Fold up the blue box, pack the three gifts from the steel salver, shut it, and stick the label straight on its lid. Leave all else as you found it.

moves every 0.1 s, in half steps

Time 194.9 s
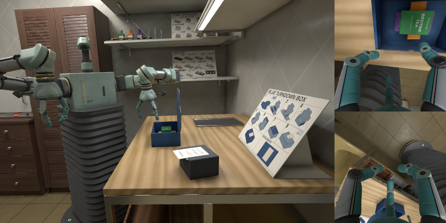C511 R387539433500600500491500600040t500472646i524514647m476514647e318494431 L473557526505600506557502418098t500576647i532482647m453469646e508504577

L470498526477458516500e512554550
hold
hold
hold
hold
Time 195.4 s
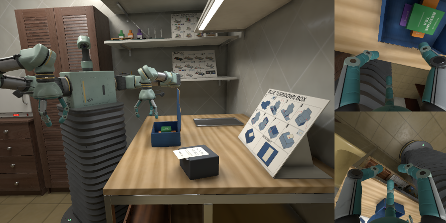C511 R387539433500600500491500600040t500472646i524514647m476514647e318493430 L470557527500600500567500426098t500576647i532482647m453469646e510511584

hold
hold
B500499503
B501495510
B501489522
B502482536
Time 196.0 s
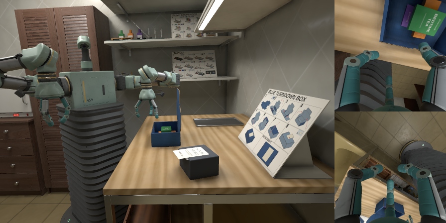C511 R390539432500600500488500599040t500472646i524514647m476514647e320493428 L470557529500600500569500427098t500576647i532482647m453469646e508511586

B503476548
B504471558
B505467566
B506463574
B507460580
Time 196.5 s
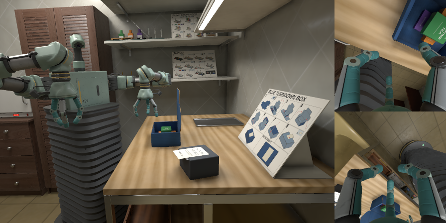C511 R408539426500600500468500595040t500472646i524514647m476514647e341493407 L466557537500600500582500443098t500576647i532482647m453469646e492511601

B507459584
B507458585
B507459585
B507460582
B506462578
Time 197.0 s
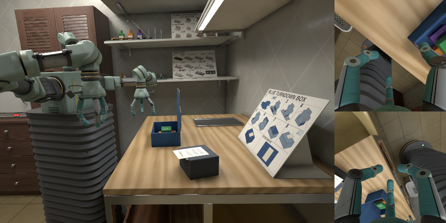C511 R435539423500600500442500582040t500472646i524514647m476514647e376493387 L459556547500600500595500469098t500576647i532482647m453469646e465511615

B505464572
B505468564
B504473554
B503479543
B502485531
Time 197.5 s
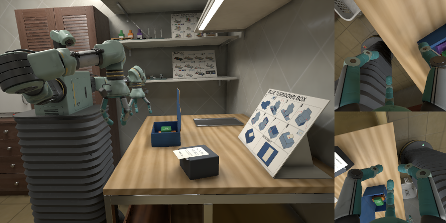C511 R454539426500600500426500568040t500472646i524514647m476514647e404493379 L452557552500600500599500489098t500576647i532482647m453469646e444511621

B501491519
hold
hold
hold
hold
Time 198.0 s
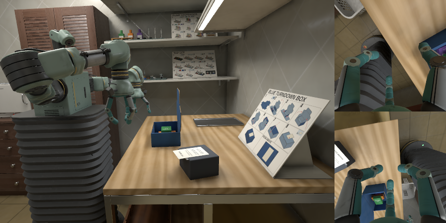C511 R457539428500600500424500565040t500472646i524514647m476514647e409493378 L451557553500600500600500493098t500576647i532482647m453469646e440511622

hold
R507496519499490494500t500497500i502501500m498501500 L505498484500500504500t500492500i513492500m497502500
R515494539498480487500t500489500i509505500m491505500 L510498470500500509500t500490500i525485500m489498500
R522492558498470483500t500481500i516509500m483510500 L515500459502500513500t500502500i531482500m483493501
R527492563500468482500t500475500i522512500m478513500 L519500457502500513500t500513499i529483498m478489499
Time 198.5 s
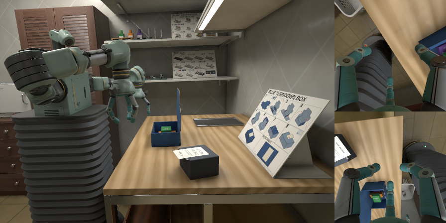C511 R459538432505600500419504559058t500462647i532518647m468518647e412493380 L452557550496600500600504493115t500569647i554469648m443467647e443511617

R527492563500468482500t500473500i524514500m476514500 L520500454502500513500t500519496i526485493m477487494
R527492563499468480500t500476500i525514499m476514499 L518500455500500513500t500524488i524486487m477487487
R526494561499468480500t500473500i524514499m476514499 L517500453500500513500t500527482i525486483m476486483
R526494561499468480500t500473496i524514495m476514495 L518500455500500513500t500519486i518489486m482490486
R526492561499468480500t500477491i524514489m476514489 L519500457501500511500t500511490
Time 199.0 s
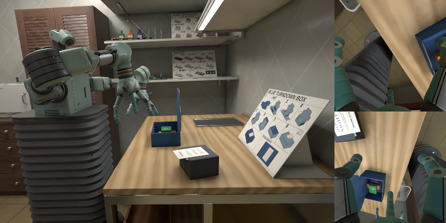C511 R466537445518598502409516539142t500420646i569539646m431540646e419492385 L456557540487599501599513493142t500606631i592447632m409447632e450511607

R526492561499468480500t500475484i524514484m476514484 L520502459501500511500
R526492561499468480500t500479484i520512485m480512485 L521508465500500509500
R526494561500468482500 L524512472499500507500
R526494561500468482500t500494494 L524516481500500504500
R527494563499466480500 L524516490
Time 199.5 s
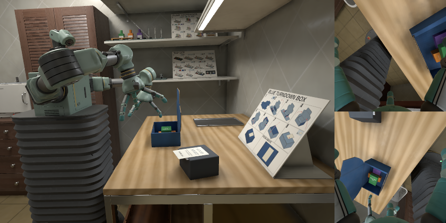C511 R472537457530595506406528517142t500392628i594554630m406555630e425491390 L461559533480598501598520493142t500608627i594445630m407446630e453511599

R527492563499468480500 L521518496
R527492563499468480500 L521520501
R526492561499468480500 L519520502
R526492561499468480500 L519522502
R528494560497468481500 L514522502e503524492
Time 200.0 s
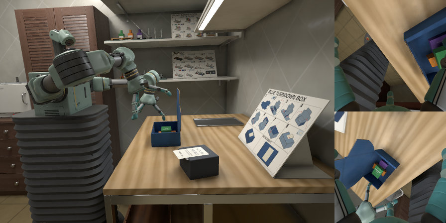C511 R478535469540591514409541495142t500392627i594554630m406555629e431491396 L466563532480598502598520493142t500608627i594445630m407446630e454513597

R528494560498468483500 L512524501e502524495
R528494560500468482500 L509524500
R528492560499468480500 L507524501
R527492558499468480500 L503522501500500500500
R525494559499468480500 L500524500
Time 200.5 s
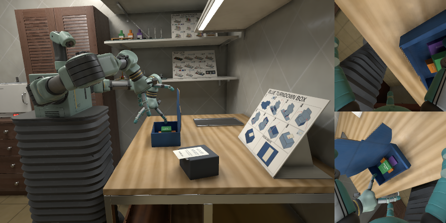C511 R485535482547585522418552475142t500392627i594554630m406555629e437493402 L468569532480598502598521493142t500608627i594445630m407446630e454517597

R528494560500468482500 L500524500
R531496558500470482500 L498526501
R538498553499474485500 L498526501
R545502545500480487500 L498526501
R551506535500486491500 L498526501
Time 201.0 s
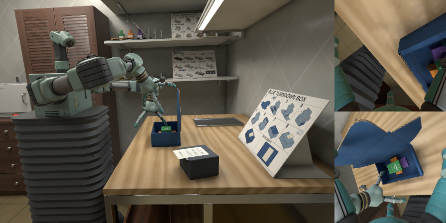C511 R492534493551580532431560459142t500392627i594554630m406555629e442496408 L468574532479598502598521493142t500608627i594445630m407446630e454520596

R556510528 L498526501
R558512522 L498524501
R558512518 L498524501
R539510512
R521502505 L496508500
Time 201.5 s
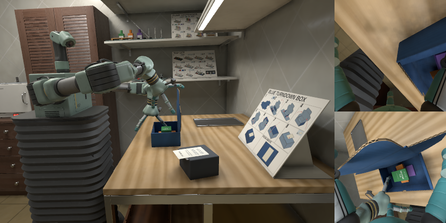C511 R504537498551579534434561457142t500392627i594554630m406555629e446499414 L468580532479598502598521493142t500608627i594445630m407446630e454524596

hold
hold
hold
R498498501
R498500501 L498504501
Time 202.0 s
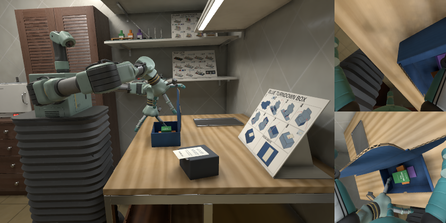C511 R505537498552579534434562457142t500392627i594554630m406555629e446499414 L468580532479598502598521493142t500608627i594445630m407446630e453524596

R498504501 L494514501500498500500
R496508502 L489524501
R496510500 L487530500
R496512500499498498500 L486532498
R496512500 L486532498
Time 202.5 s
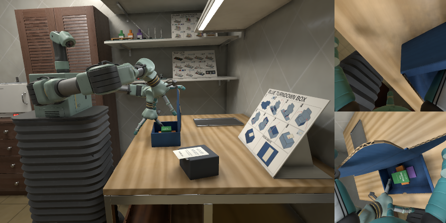C511 R504539498552579534434562457142t500392627i594554630m406555629e446500414 L467585532481598501598520494142t500609627i594445630m407446630e453527597

R494514501 L488530499
R487516502e499504498
R478518500
R466516499502500499500
R457518499502500499500 L492516502501502515500t500499501
